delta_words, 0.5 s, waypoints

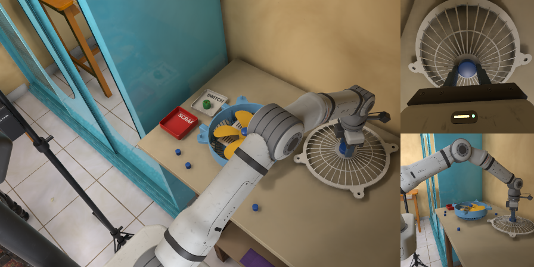R 309 1042 706, 0 100 1, 3 1 -100, 42. Camera 1095, -12 78 61, 99 16 0

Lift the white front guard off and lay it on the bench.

R down 16 tipaway 0 open 16
